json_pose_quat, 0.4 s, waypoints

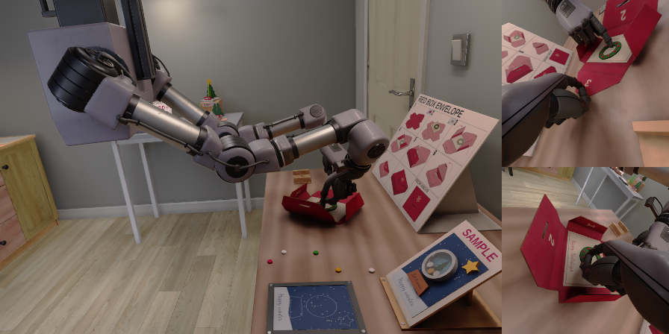R 573 -98 21, 1 -12 -99, -35 93 -12, 0, tips 33 78 95, 26 110 122, 5 40 64, -11 38 58, -27 36 55. L 630 126 4, 6 -6 -100, -31 95 -8, 0, tips 33 -78 94, 27 -112 120, 5 -40 64, -11 -37 59, -27 -36 55. Base. Camera 315 -911 456, 3 94 -33, 99 -7 -10
{"right": {"position": [0.573, -0.098, 0.021], "rotation": [0.006, 0.178, -0.982, 0.061], "gripper": 0.000, "thumb": [0.033, 0.078, 0.095], "index": [0.026, 0.110, 0.122], "middle": [0.005, 0.040, 0.064], "ring": [-0.011, 0.038, 0.058], "little": [-0.027, 0.036, 0.055]}, "left": {"position": [0.630, 0.126, 0.004], "rotation": [0.025, -0.159, 0.986, -0.035], "gripper": 0.000, "thumb": [0.033, -0.078, 0.094], "index": [0.027, -0.112, 0.120], "middle": [0.005, -0.040, 0.064], "ring": [-0.011, -0.037, 0.059], "little": [-0.027, -0.036, 0.055]}, "base": [0.000, 0.000, 0.000]}

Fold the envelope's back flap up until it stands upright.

{"right": {"position": [0.580, -0.089, 0.021], "index": [0.026, 0.110, 0.121]}, "left": {"position": [0.630, 0.127, 0.002], "rotation": [0.025, -0.158, 0.987, -0.031], "index": [0.027, -0.107, 0.123], "middle": [0.005, -0.041, 0.064], "little": [-0.027, -0.037, 0.055]}}
